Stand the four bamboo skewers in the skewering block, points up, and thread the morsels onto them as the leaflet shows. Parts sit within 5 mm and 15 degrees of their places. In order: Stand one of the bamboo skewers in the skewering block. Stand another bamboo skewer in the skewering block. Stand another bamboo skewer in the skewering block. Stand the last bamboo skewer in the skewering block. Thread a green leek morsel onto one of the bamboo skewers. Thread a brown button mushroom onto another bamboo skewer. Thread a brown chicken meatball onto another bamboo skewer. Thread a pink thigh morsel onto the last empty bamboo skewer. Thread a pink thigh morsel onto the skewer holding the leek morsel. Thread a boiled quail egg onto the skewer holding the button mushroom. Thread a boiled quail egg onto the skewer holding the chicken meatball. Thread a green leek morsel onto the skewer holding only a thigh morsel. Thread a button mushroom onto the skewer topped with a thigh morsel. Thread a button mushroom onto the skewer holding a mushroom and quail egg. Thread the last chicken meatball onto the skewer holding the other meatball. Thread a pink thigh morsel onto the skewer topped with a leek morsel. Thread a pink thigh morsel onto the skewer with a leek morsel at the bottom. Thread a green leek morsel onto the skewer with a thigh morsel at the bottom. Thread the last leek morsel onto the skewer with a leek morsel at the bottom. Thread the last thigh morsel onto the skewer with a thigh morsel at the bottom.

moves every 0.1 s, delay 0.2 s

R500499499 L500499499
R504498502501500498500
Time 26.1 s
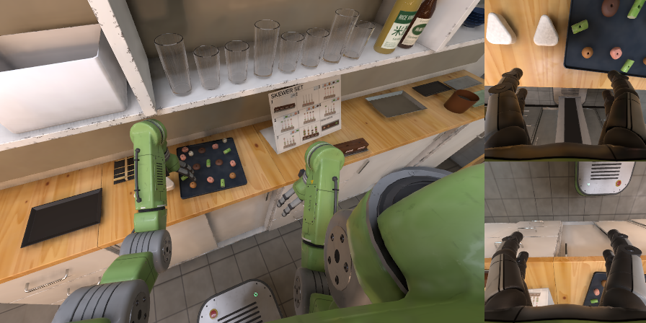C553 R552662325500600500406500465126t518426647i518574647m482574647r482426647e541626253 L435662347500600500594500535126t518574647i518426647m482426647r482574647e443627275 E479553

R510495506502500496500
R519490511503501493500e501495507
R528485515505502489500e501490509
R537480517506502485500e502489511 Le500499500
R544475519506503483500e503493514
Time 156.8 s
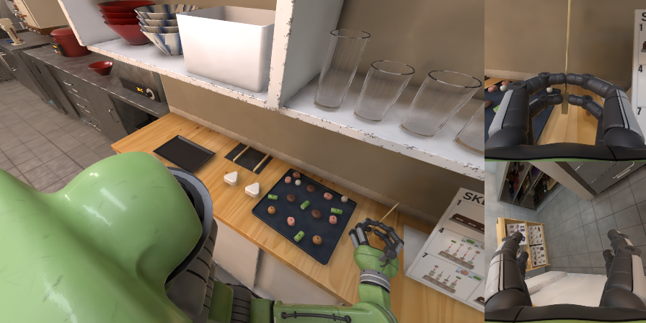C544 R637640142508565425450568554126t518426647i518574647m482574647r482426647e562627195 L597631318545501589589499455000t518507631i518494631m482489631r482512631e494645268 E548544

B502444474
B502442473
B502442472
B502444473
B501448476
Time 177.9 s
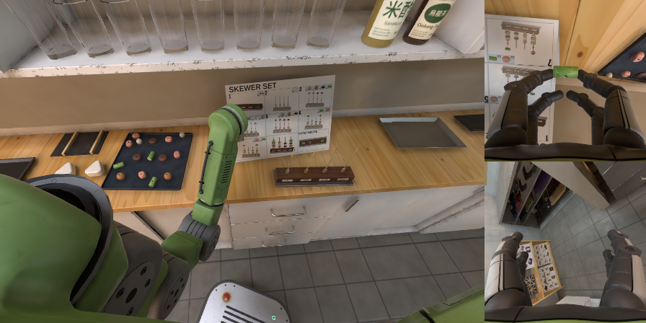C552 R660638220542566438430568524126t518426647i518574647m482574647r482426647e567624231 L489627376490579561402502481031t518523646i518476646m482490642r482510643e472633289 E519552

L561475498498504500500
L560475497499503500500
L560475494499503500500
L559476490498503500500
L559478485498503501500
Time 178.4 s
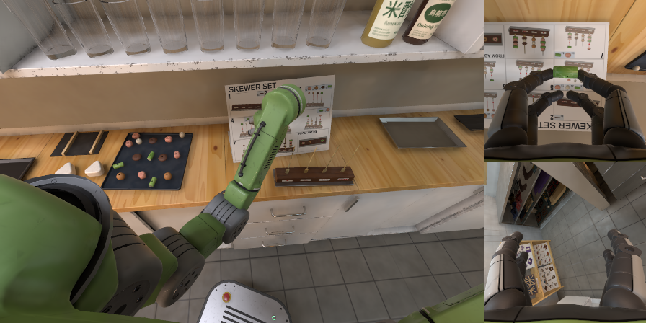C552 R660638220542566438430568524126t518426647i518574647m482574647r482426647e567624230 L522615375493580559401501487031t518523646i518476646m482490642r482510643e491619297 E519552

L559480482498503501500
L559484479498503500500
L559487478499503500500
L560492479500503500500
L560496481500503499500
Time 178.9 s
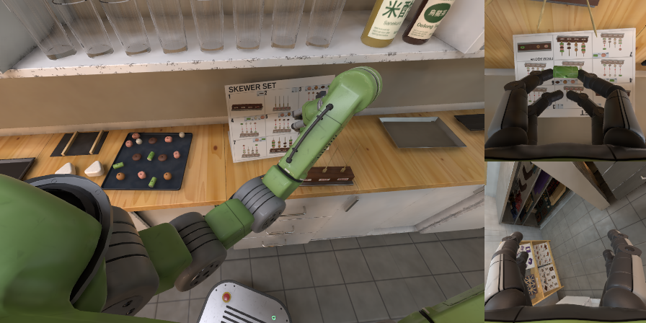C552 R660638220542566438430568524126t518426647i518574647m482574647r482426647e567624230 L553605368493583556400498491031t518523646i518476646m482490642r482510643e511603297 E519552

L556500485501503498500
L550503489
L540504493501502498500
L530504496501503497500
L518504498
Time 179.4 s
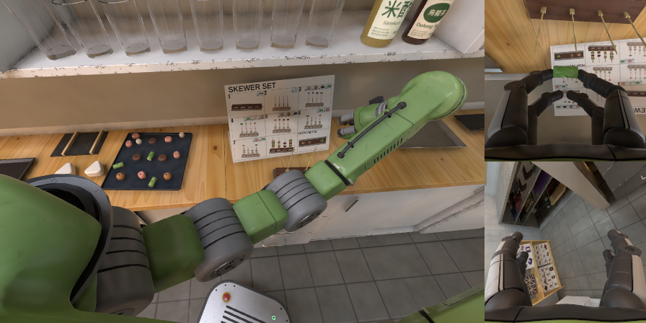C552 R660638220542566438430568524126t518426647i518574647m482574647r482426647e566624231 L584603359495583556400497495031t518523646i518476646m482490642r482510643e527589293 E519552

L510503498501501497500
L503501499501501498500
L500500500
hold
hold
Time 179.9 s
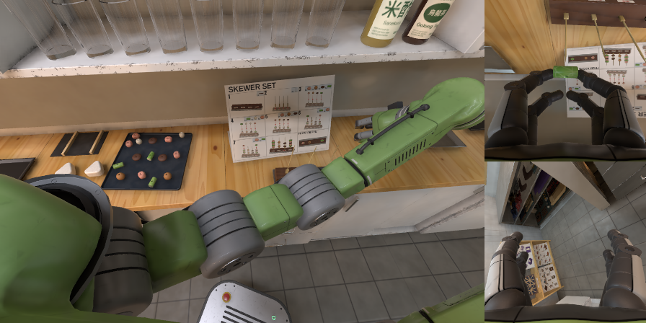C552 R659638220542566438430568524126t518426647i518574647m482574647r482426647e566624231 L594605358498582557400500497031t518523646i518476646m482490642r482510643e530583291 E519552

hold
hold
L497499499
L496499500
hold
hold
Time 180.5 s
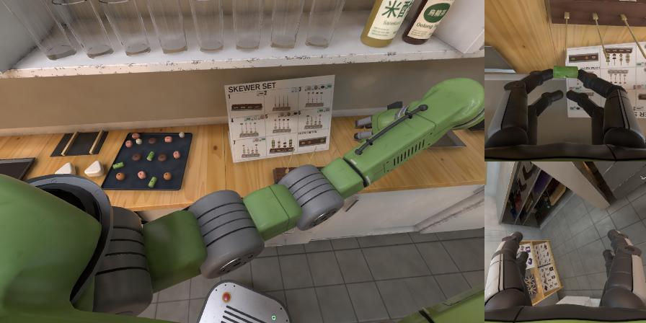C552 R660638220542566438430567524126t518426647i518574647m482574647r482426647e566624231 L594605358499582557400500497031t518523646i518476646m482490642r482510643e530583291 E519552

hold
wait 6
L499502500
L499505502
L499508502
L499508501
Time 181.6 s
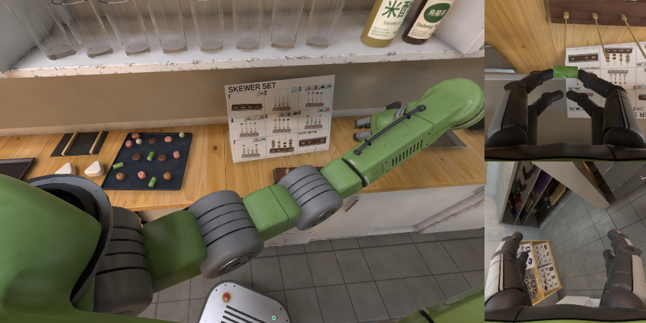C552 R660638220542566438430567524126t518426647i518574647m482574647r482426647e566624231 L594606358499582558400500497031t518523646i518476646m482490642r482510643e530584291 E519552

L498507500
L498505499
L498505499
L499503499
L499501499
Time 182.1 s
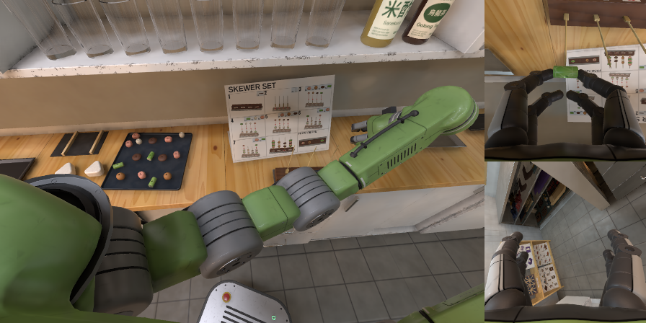C552 R660638220542566438430567524126t518426647i518574647m482574647r482426647e566624231 L594610359498582558400500497031t518523646i518476646m482490642r482510643e530586292 E519552

hold
L498499499
hold
L498501499
L498507499
L498516498
L498526498
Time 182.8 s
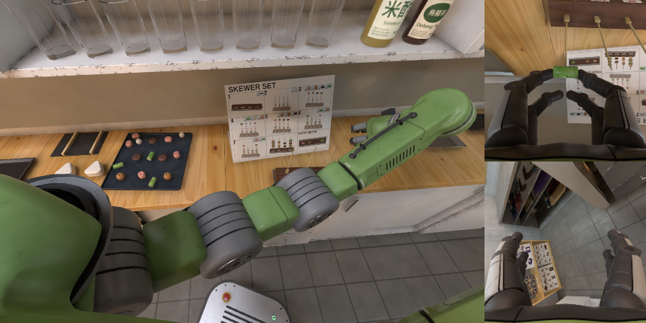C552 R660638220542566438430567524126t518426647i518574647m482574647r482426647e566624231 L594611359499582558400500497031t518523646i518476646m482490642r482510643e529586292 E519552

L499536497
L499540497
L498541497
L498537498i499514496
L498532498t500492498i499511498
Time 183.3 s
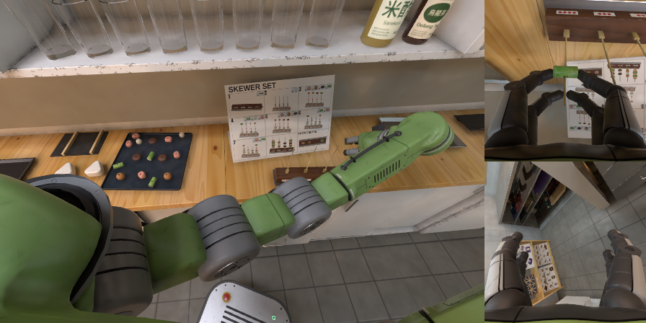C552 R660638220542566438430567524126t518426647i518574647m482574647r482426647e566624231 L594626358498582557400500497031t518523646i518476646m482490642r482510643e527594290 E519552

L499522499t500497499i500504499
L499513499t500501500i500499500m500499500r500501500
L498505499t500502500m500498500r500502500
L498501499t500502500i500499500m500497500r500503500
Lt500502500i500498500
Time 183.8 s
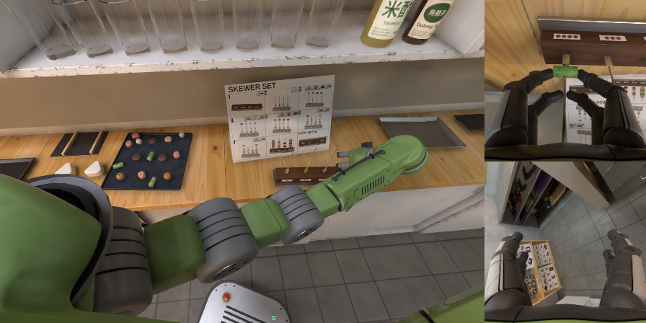C552 R660638220542566438430567524126t518426647i518574647m482574647r482426647e566624231 L594641358498582557400500497033t518524646i518475647m482490642r482510643e526599289 E519552

Lt500505500i500494500m500491502r500509502
Lt500506500i500494500m500486503r500514503
Lt500503500i500497500m500486503r500515503
Lm500489502r500511502
L498498497
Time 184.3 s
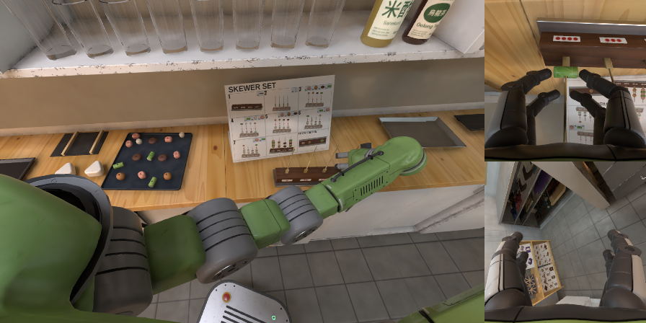C552 R660638220542566438430567524126t518426647i518574647m482574647r482426647e566624231 L594642358499582557400500497044t518530647i518470647m482481644r482518644e526599289 E519552

L499495488m500496501r500503501
L500492476t500501500i500499500m500497501r500503501
L495489465501499501500
L487489461501498501500r500502500
L470494466501496500500
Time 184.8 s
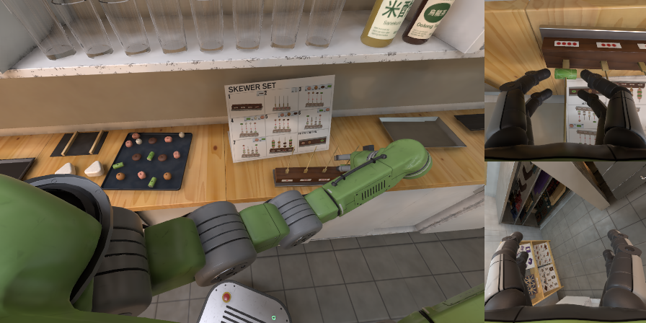C552 R660638220542566438430567524126t518426647i518574647m482574647r482426647e566624230 L595640353499582557400500497045t518531647i518469647m482470646r482530647e525601286 E519552

L454499475501494500500
L441503484501492500500
L435504491500491500500
L431505496500491500500
L431504500500491500500
